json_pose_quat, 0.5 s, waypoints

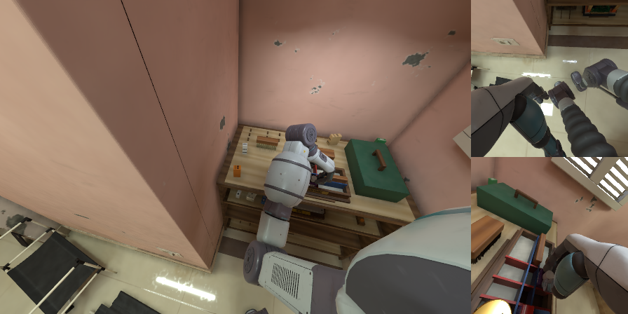R 446 -513 854, -1 -1 -100, -72 -69 1, 14, tips 22 39 153, 34 74 154, 9 74 154. L 74 143 674, -78 -5 -63, -63 -3 78, 119, tips 21 14 152, 30 -130 154, 6 -130 154. Base. Camera 169 -28 1477, 62 -24 -75, -36 -93 0
{"right": {"position": [0.446, -0.513, 0.854], "rotation": [0.006, 0.919, -0.394, -0.003], "gripper": 0.014, "thumb": [0.022, 0.039, 0.153], "index": [0.034, 0.074, 0.154], "middle": [0.009, 0.074, 0.154]}, "left": {"position": [0.074, 0.143, 0.674], "rotation": [0.314, 0.654, -0.622, -0.294], "gripper": 0.119, "thumb": [0.021, 0.014, 0.152], "index": [0.030, -0.130, 0.154], "middle": [0.006, -0.130, 0.154]}, "base": [0.000, 0.000, 0.000]}

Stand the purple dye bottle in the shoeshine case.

{"right": {"rotation": [0.005, 0.917, -0.398, -0.001], "gripper": 0.021, "thumb": [0.022, 0.036, 0.153], "index": [0.034, 0.078, 0.154], "middle": [0.009, 0.079, 0.155]}, "left": {"position": [0.074, 0.144, 0.673], "rotation": [0.316, 0.653, -0.623, -0.293]}}
